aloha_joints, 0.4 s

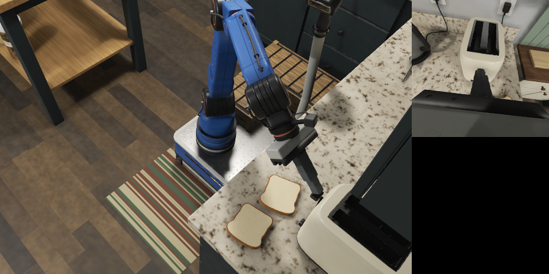R joints -53 5 77 30 62 137, 619 585 179, 0 72 -69, 100 0 -1, 0. Camera 1156 701 1042, -42 -40 -81, -71 70 2
[-0.919, 0.093, 1.336, 0.524, 1.079, 2.395, 0.00]

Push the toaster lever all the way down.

[-0.918, 0.079, 1.432, 0.548, 1.008, 2.346, 0.00]
